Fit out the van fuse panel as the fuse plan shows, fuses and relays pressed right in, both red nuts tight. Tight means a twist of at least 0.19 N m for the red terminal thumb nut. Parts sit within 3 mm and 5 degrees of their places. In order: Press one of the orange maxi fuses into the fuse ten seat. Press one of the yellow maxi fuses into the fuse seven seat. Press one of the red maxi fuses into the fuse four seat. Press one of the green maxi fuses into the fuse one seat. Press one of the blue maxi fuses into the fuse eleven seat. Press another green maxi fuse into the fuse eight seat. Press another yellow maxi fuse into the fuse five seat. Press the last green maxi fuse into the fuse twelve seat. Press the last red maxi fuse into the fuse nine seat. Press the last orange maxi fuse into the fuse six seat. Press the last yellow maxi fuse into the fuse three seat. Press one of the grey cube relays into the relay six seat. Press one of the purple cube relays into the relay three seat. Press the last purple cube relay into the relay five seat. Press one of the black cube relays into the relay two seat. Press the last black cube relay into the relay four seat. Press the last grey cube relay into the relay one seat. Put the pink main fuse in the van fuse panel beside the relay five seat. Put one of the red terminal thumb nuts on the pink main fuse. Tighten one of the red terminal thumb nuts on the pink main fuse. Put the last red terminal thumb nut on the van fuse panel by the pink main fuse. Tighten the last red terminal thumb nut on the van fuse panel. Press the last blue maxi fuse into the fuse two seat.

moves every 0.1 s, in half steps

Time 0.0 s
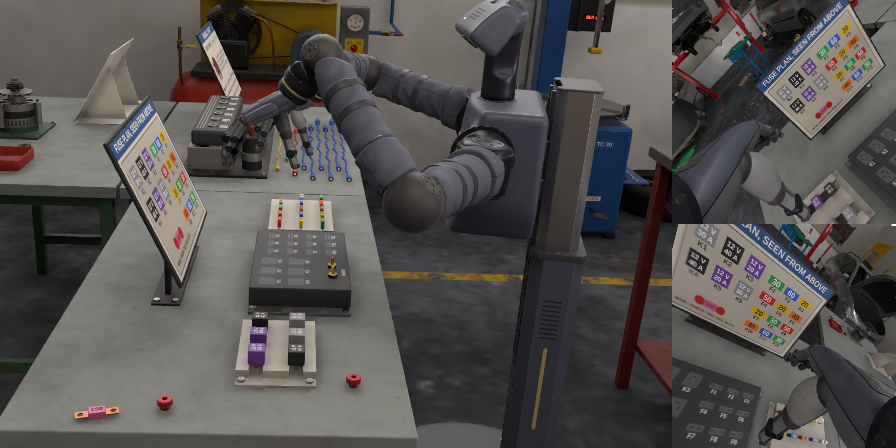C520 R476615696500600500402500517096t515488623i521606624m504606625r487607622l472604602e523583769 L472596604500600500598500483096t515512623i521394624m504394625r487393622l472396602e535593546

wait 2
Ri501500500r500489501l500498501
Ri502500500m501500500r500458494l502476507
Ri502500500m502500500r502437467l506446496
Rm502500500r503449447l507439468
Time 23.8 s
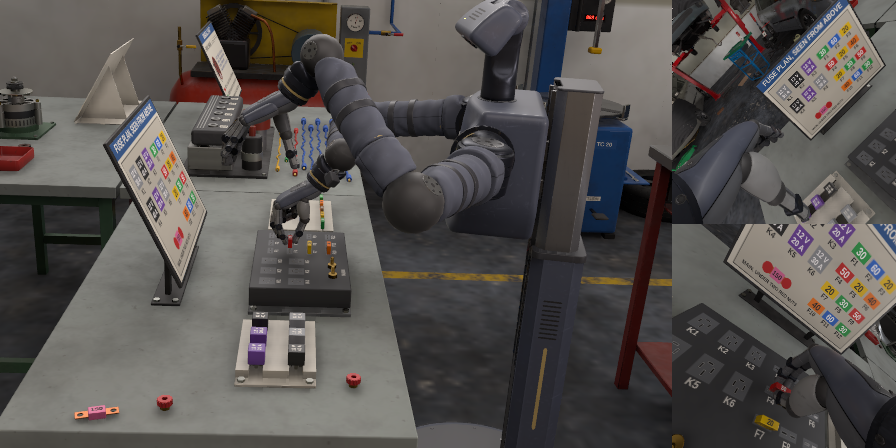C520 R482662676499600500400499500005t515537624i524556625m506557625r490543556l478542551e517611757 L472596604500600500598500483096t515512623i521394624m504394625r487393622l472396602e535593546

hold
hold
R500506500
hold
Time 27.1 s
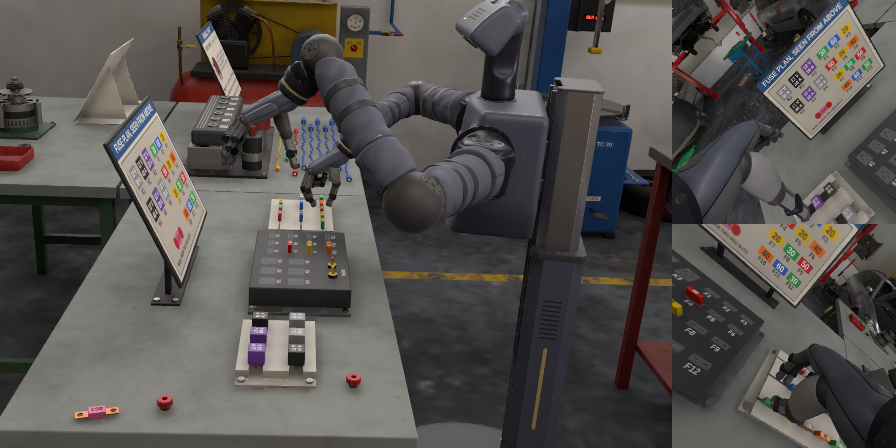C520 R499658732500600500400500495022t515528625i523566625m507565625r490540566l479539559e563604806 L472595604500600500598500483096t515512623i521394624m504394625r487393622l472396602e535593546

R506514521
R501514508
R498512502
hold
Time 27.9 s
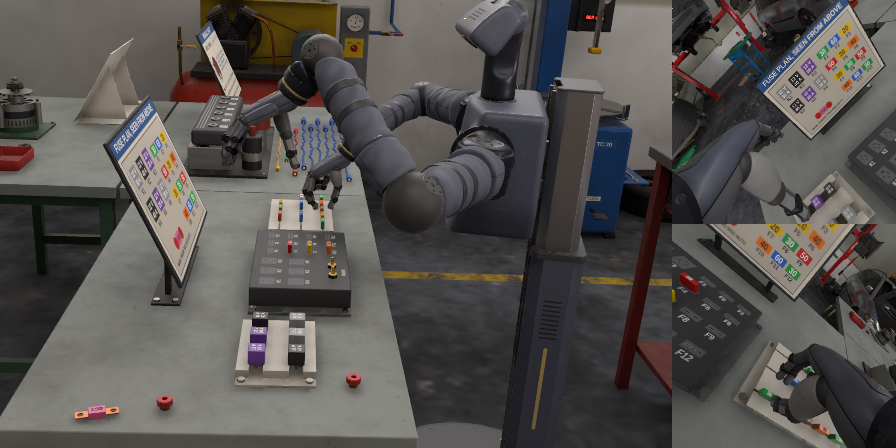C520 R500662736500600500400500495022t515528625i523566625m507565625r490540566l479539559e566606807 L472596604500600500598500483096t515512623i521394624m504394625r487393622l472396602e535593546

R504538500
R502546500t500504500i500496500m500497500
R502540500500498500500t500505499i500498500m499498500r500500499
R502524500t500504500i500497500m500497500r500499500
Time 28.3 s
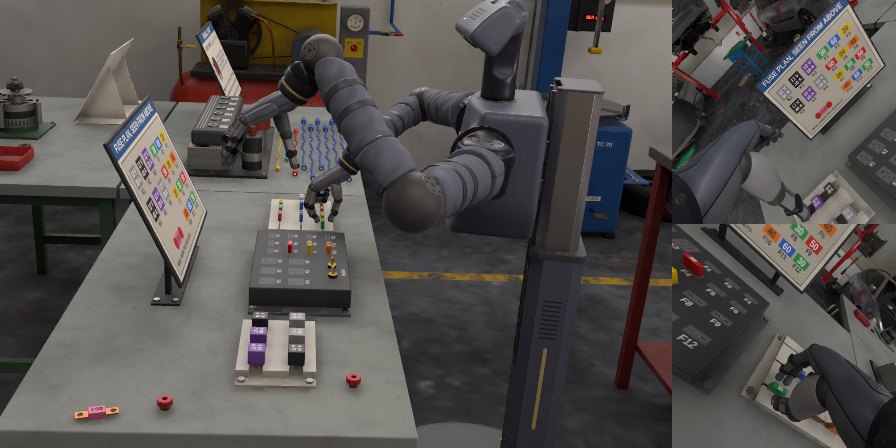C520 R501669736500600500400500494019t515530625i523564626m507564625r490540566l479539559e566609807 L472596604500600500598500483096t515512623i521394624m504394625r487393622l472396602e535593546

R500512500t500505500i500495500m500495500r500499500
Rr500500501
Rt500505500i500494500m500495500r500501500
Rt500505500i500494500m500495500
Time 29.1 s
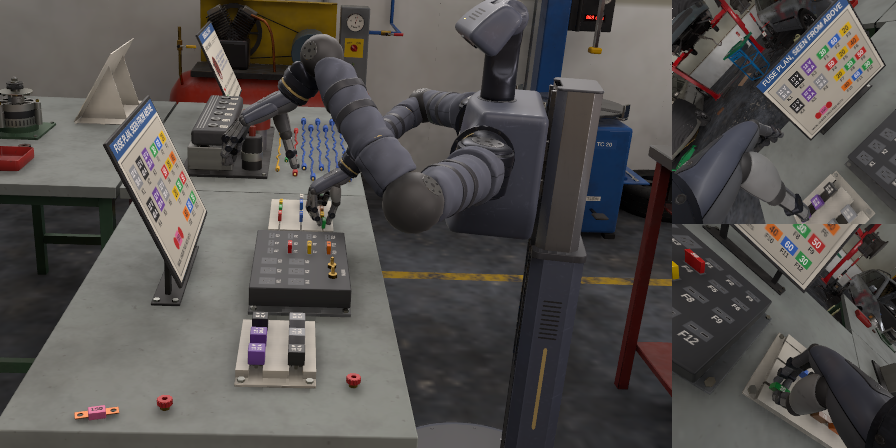C520 R501670736500600500400500493006t515536625i524557626m507557625r490541566l479539559e567610807 L472596604500600500598500483096t515512623i521394624m504394625r487393622l472396602e535593546

R495438490i499494498
R487420475t501512496i499493498m500494498r500500497l501500497
R476434446r500500497e433474473
R464460421l501501498
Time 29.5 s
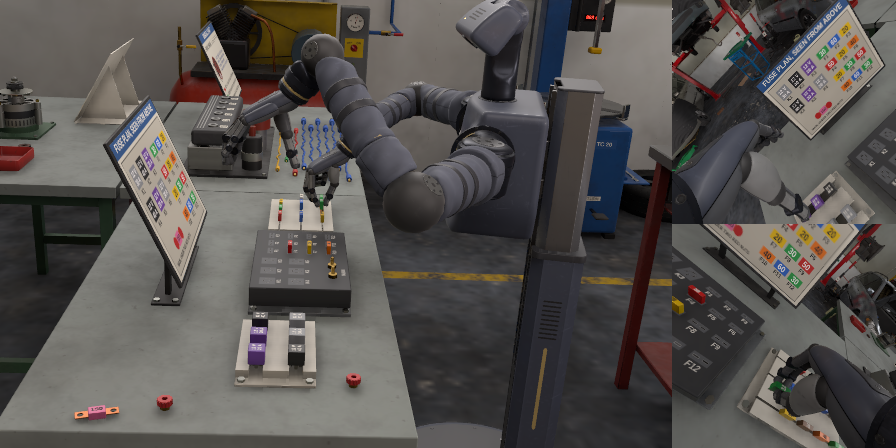C520 R498656730500600500400500493004t515537624i524557626m506557625r490540562l479539556e559604805 L472595604500600500598500483096t515512623i521394624m504394625r488393622l472396602e535593546

R456482406500502500500m499494497r500500497l500500498
R454494402
R454498402r500501497l500500498
R456498402
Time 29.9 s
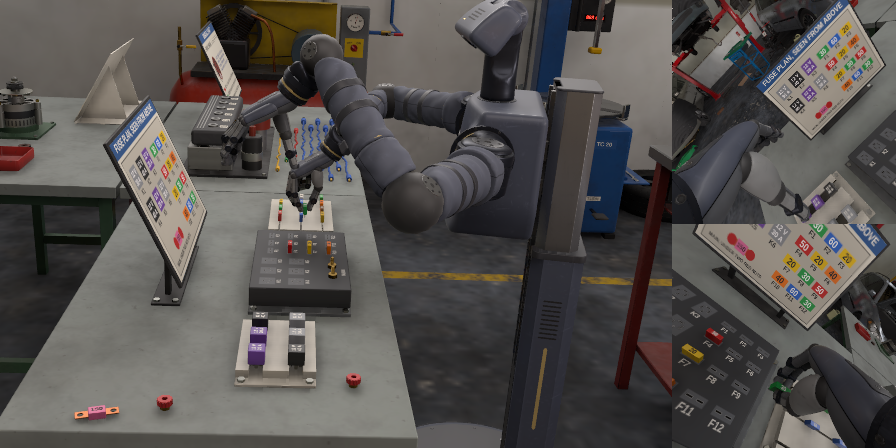C520 R488654710500600500400500494004t515537624i524556626m506557625r490540559l479540553e537605789 L472596604500600500598500483096t515512623i521394624m504394625r487393622l472396602e535593546

R456500402
R456500402500502500500t502512496r499501498l500501499
R456500406
R459502412
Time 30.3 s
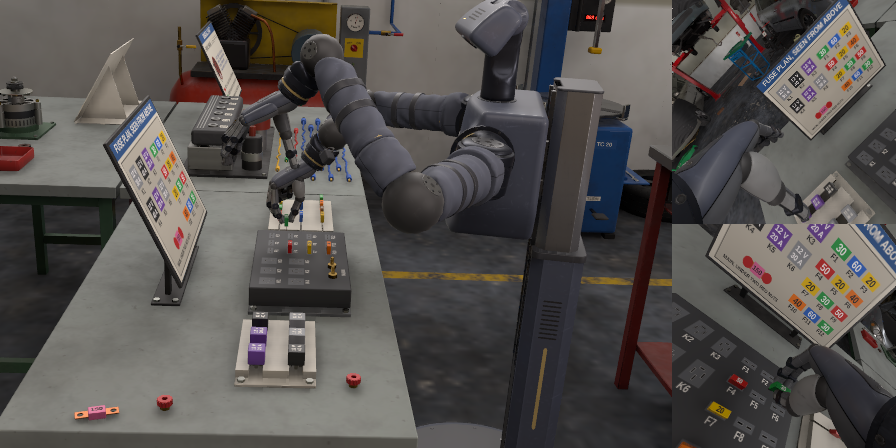C520 R478654689501600500400501495004t515537624i524556626m506557625r490542557l479541552e521606769 L472596604500600500598500483096t515512623i521394624m504394625r487393622l472396602e535593547

R466510427r500501499l500501499
R476516446
R487520469
R495520488
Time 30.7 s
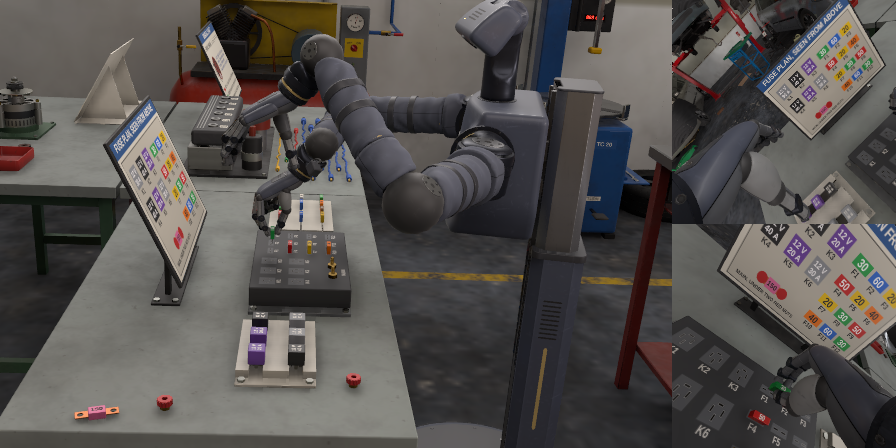C520 R472657676501600500400501495004t515537624i524556626m506557625r490543556l478542551e516607757 L472596604500600500598500483096t515512623i521394624m504394625r487393622l472396602e535593546

R498516498
R500510500
R500506500
hold
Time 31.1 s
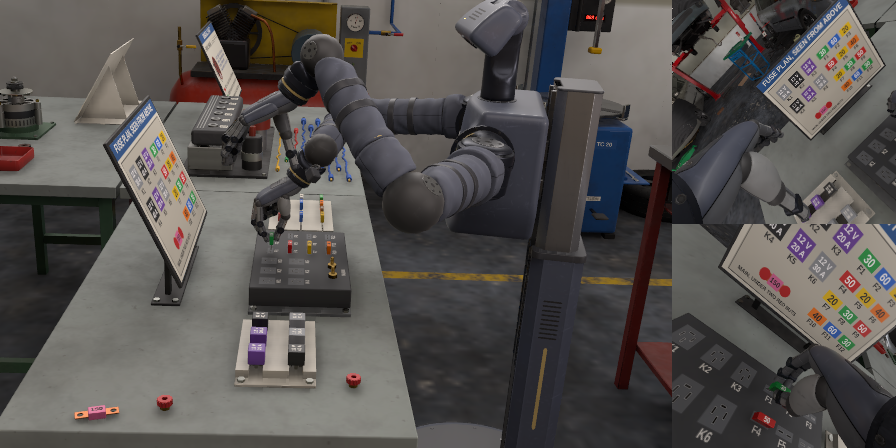C520 R472660676500600500400500495004t515537624i524556626m506557625r490543556l478542551e516608756 L472596604500600500598500483096t515512623i521394624m504394625r487393622l472396602e535593546

hold
hold
R498504502500502500500
R498510502
R498514500500502500500i498492497r500501500
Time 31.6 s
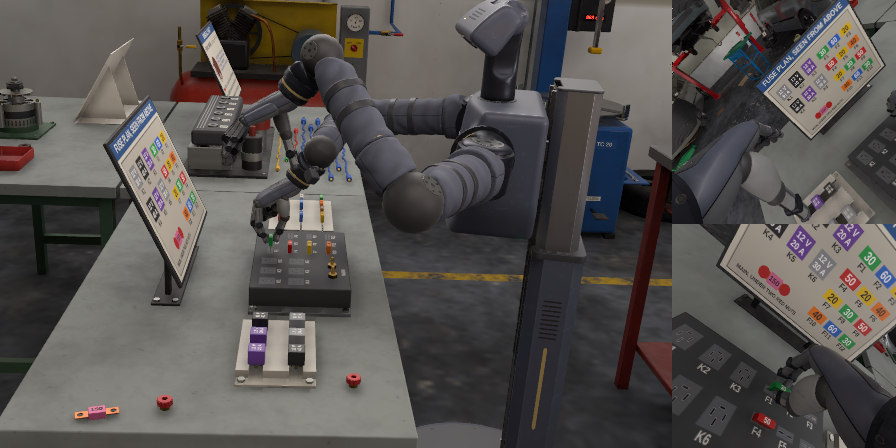C520 R471661676500600500400500496004t515537624i524556626m506557625r490543556l478542551e516609756 L472596604500600500598500483096t515512623i521394624m504394625r487393622l472396602e535593546

R500514500
R500510500
hold
hold
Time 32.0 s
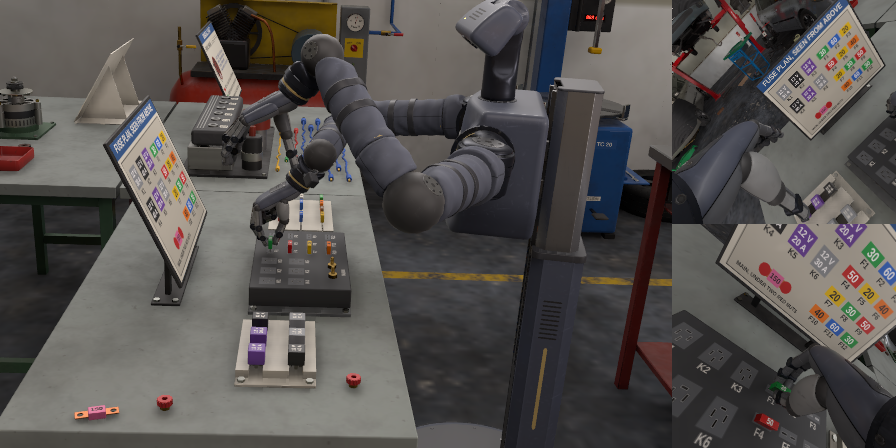C520 R471662676500600500400500497004t515537624i524556625m506556625r490543556l478542551e516610756 L472595604500600500598500483096t515512623i521394624m504394625r487393622l472396602e535593546

hold
R502512500t502519493i498489496m500491496r500500501l500500501
R502518500t504529486i497484493m500487493
R500524502t504530486m499486493
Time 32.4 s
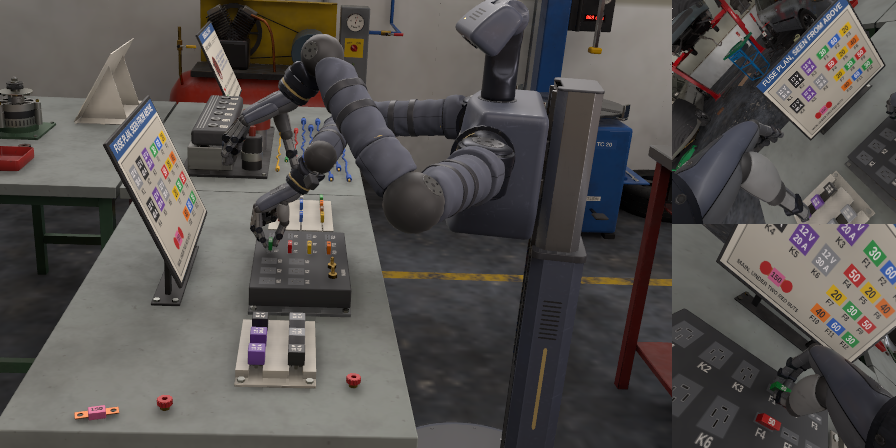C520 R471664676500600500400500497003t515538624i524556625m507556625r490543557l478542551e516611756 L472595604500600500598500483096t515512623i521394624m504394625r487393622l472396602e535593546

R500524502t504530486i496484493r500500499
R502526502m498487494l501500499
R500526502
hold
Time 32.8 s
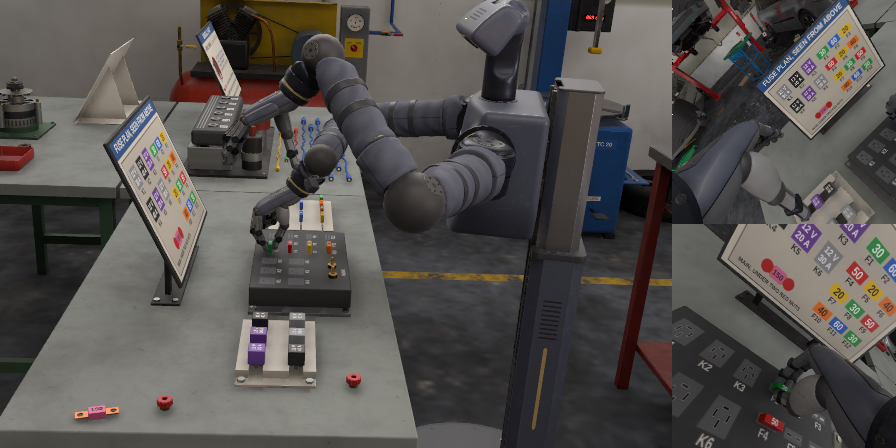C520 R471665676499600500400499496003t514538624i522556625m505556624r490543556l478542551e516611756 L472595604500600500598500483096t515512623i521394624m504394625r487393622l472396602e535593546

hold
R500520502
hold
R500518502t503523490i499488495m500490495
R500508502t501508498i500496499m500496499
R500498502t500499500i500501500m500501500
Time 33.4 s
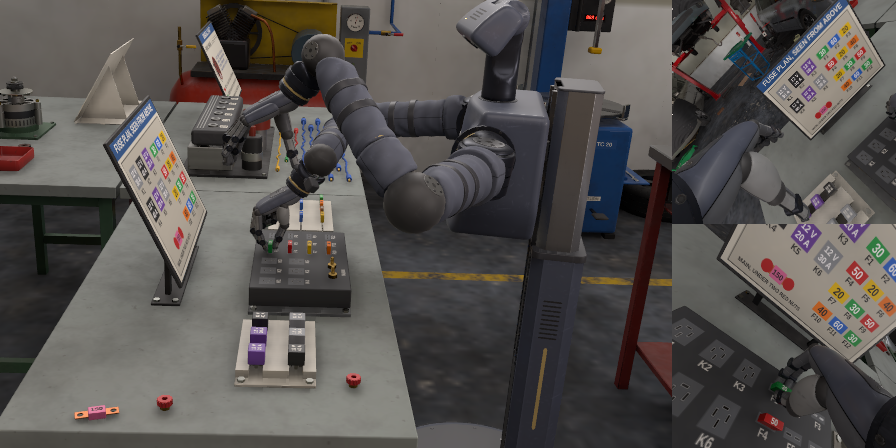C520 R471665676500600500400500497004t514538624i522556625m505556625r490543556l479542551e516611756 L472595604500600500598500483096t515512623i521394624m504394625r487393622l472396602e535594546

R500496502t500498500i499502500m500502500
R500494502t500497500i499503500m500503500
R502482504t500497500i499504500m500504500
R503470510t500493500i501506500m500507500r500498503l500499504
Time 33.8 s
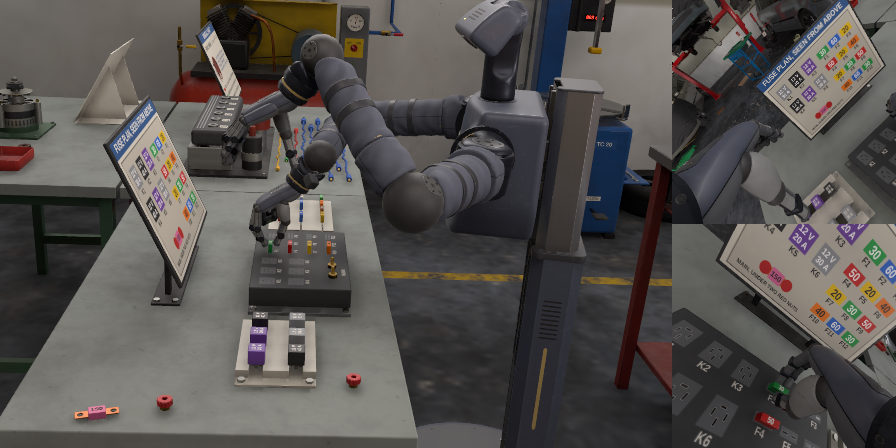C520 R471663676500600500400500497011t514534624i521560626m505560625r490543556l479542551e516610756 L472596604500600500598500483096t515512623i521394624m504394625r487393622l472396602e535594546

R508466535t501494500i502505500m500505500r500497504l500499503
R513470565m501503500r500499505l500498506
R515480589i502502500r500499503l500499503
R518492599l500500503
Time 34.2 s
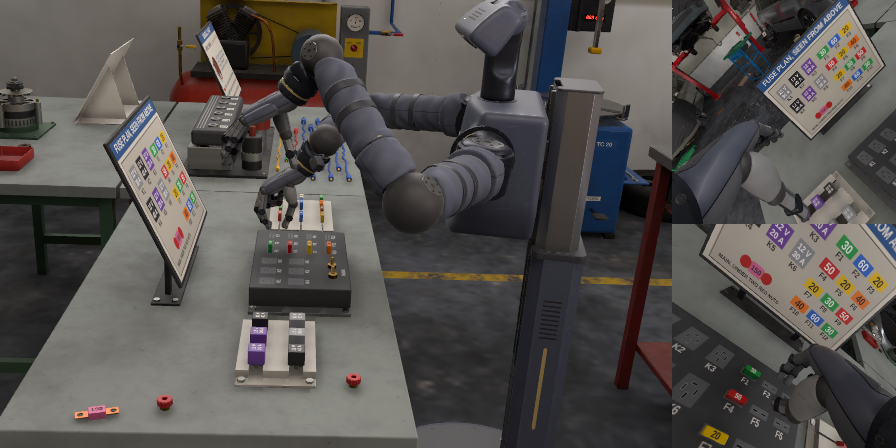C520 R474657692500600500400500497021t515528624i523565625m506565625r490541561l478540556e521606768 L472596604500600500598500483096t515512623i521394624m504394625r487393622l472396602e535593546

R518500601r500500502l500500502
R518502599500498500500r500500502
R518502599
R520500598r500500502l501500501
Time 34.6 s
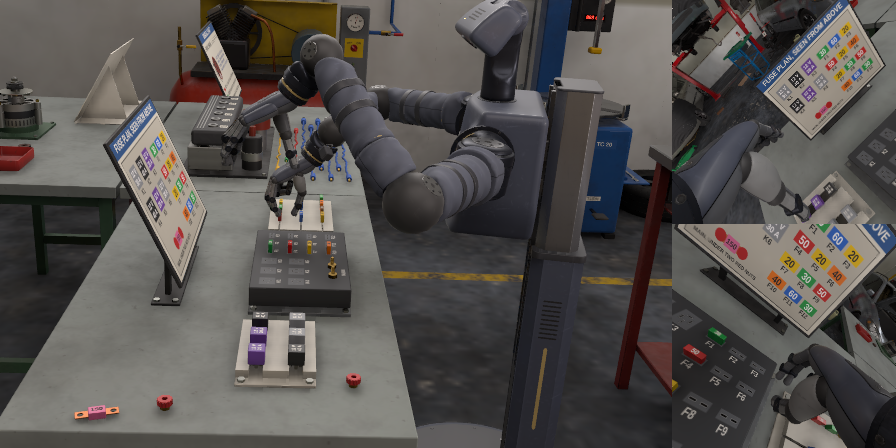C520 R479657713500600500400500496022t515528624i524565625m506565625r490540563l478540558e534605787 L472596604500600500598500483096t515512623i521394624m504394625r487393622l472396602e535593546

R520500600r500500502
R518500599r500500502
R518500597l500500501
R518500595
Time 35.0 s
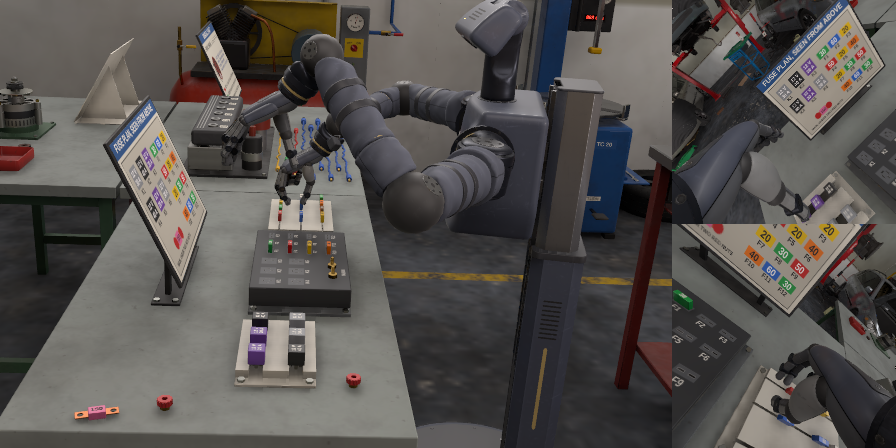C520 R482657732500600500400500496022t515528624i524565625m506565625r490540565l479540559e552604801 L472596604500600500598500483096t515512623i521394624m504394625r487393622l472396602e535593546

R514504583500498500500
R513508567
R508510543
R504514522
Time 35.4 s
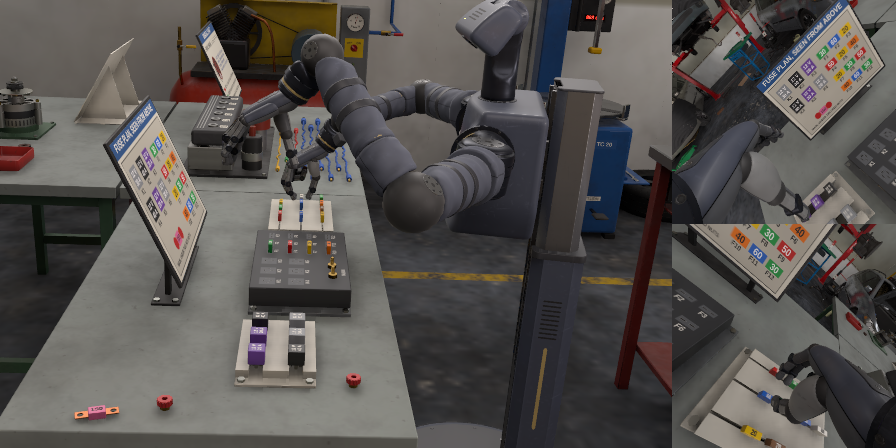C520 R486659747500600500400500495022t515528624i524565625m506565625r490540566l479540560e565604807 L472595604500600500598500483096t515512623i521394624m504394625r487393622l472396602e535593546

R501514508
R500510502 L500500500
hold
R500502500
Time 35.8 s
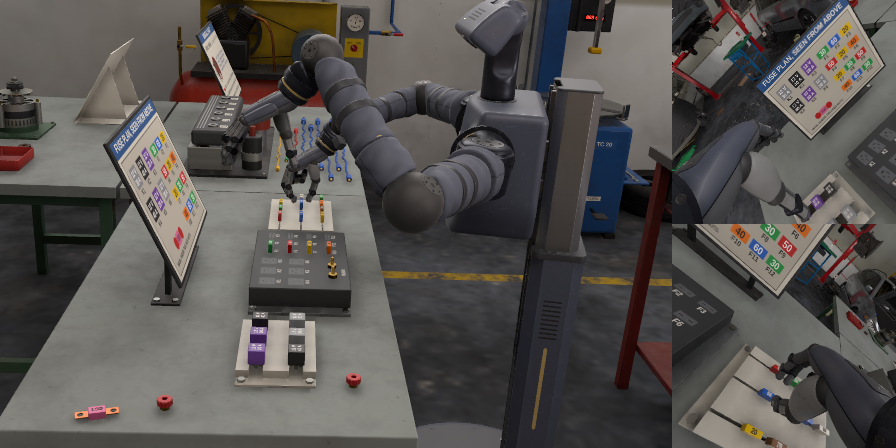C520 R486661748500600500400500495022t515528624i524565625m506565625r490540566l479540560e566605807 L472595604500600500598500483096t515512623i521394624m504394625r487393622l472396602e535593546

hold
hold
R500512500
R502524502
R504538502
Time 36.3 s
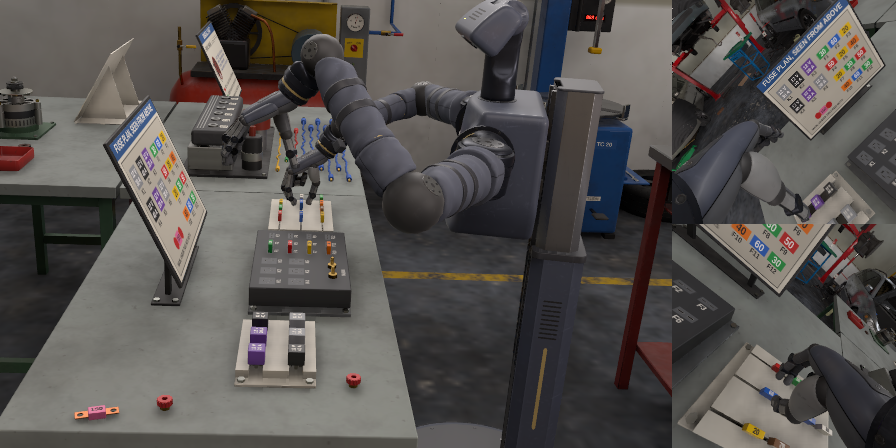C520 R486663748500600500400500495022t515528624i524565625m506565625r490540566l479540560e566606807 L472595604500600500598500483096t515512623i521394624m504394625r487393622l472396602e535593546

R502546502t500504500i500496500m500497500
R502538500t500504499i500498499m500499499
R500524500t500503500i500497500m500498500
R500512500t500504500i500495500m500496500
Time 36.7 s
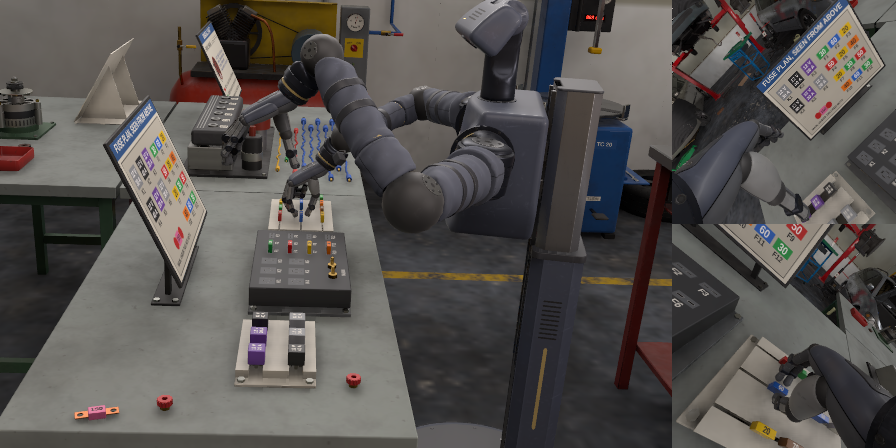C520 R486671748500600500400500495016t515532624i524563625m506563624r490540566l479540560e566609807 L472595604500600500598500483096t515512623i521394624m504394625r487393622l472396602e535593546

Ri500496501m500497501
Rt500504500i500495500m500496500
R500500500t500504500i500494500m500495500
Rt500504500i500494499m500495500
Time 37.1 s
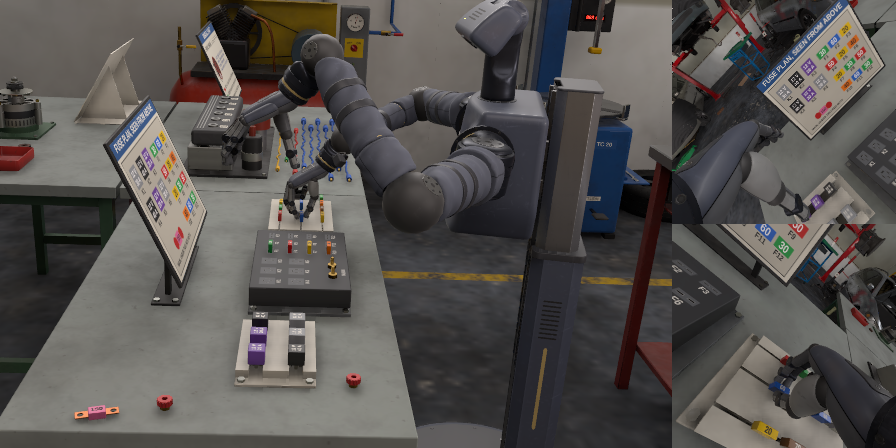C520 R486672748500600500400500495007t515535624i524557626m506558625r490540566l479540560e566609807 L472595604500600500598500483096t515512623i521394624m504394625r487393622l472396602e535593546

R500498500t500499500i500499499m500498500
R500484500t500504499i499498499m500499499
R502464496t501510496i499496498m500498498r500500498l500500498
R508442479t501513496i499494499m499497498r500500497l501500497
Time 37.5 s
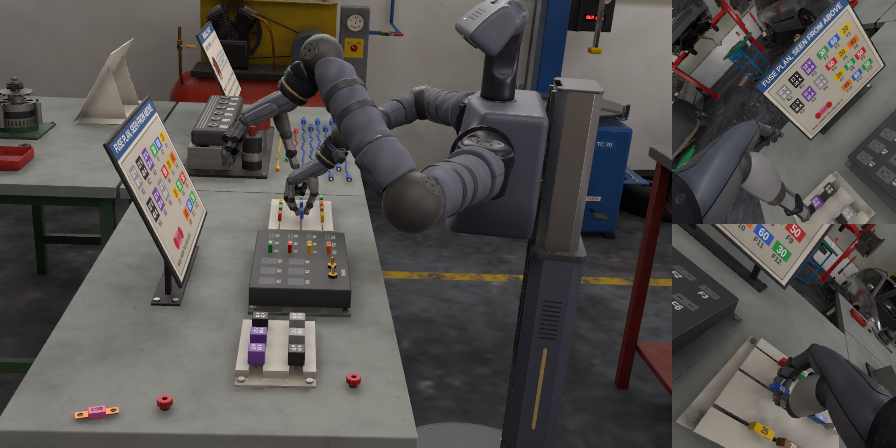C520 R486668748500600500400500495006t515536624i524556625m507557625r490540565l479540559e566608807 L472596604500600500598500483096t515512623i521394624m504394625r487393622l472396602e535593546

R514428458i499494498m499496498e481472496
R523446429m499495498r500500497l501501497
R529474407r500500497
R532492396t502510497l500500498
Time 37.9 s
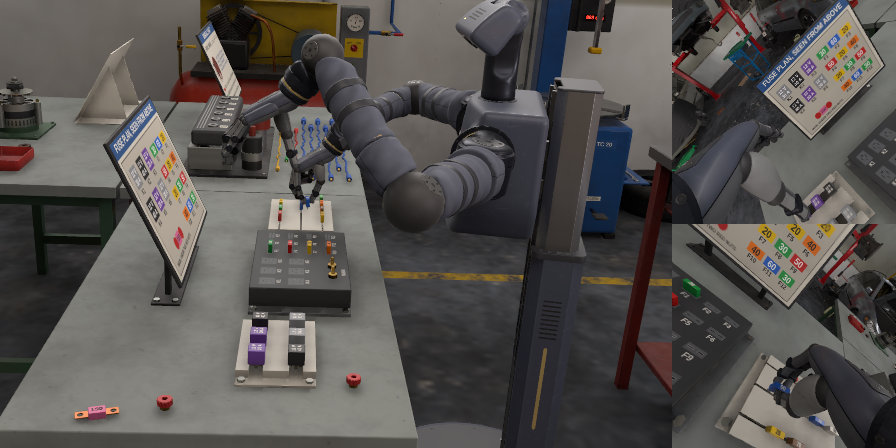C520 R490657736500600500400500495005t514537624i524556626m506557625r490540562l479540556e558604804 L472595604500600500598500483096t515512623i521394624m504394625r487393622l472396602e535593546

R533498394r500500497l500500498
R535500394
R536500396m500495498r499501497l500501498
R532500400500500498500e415506418
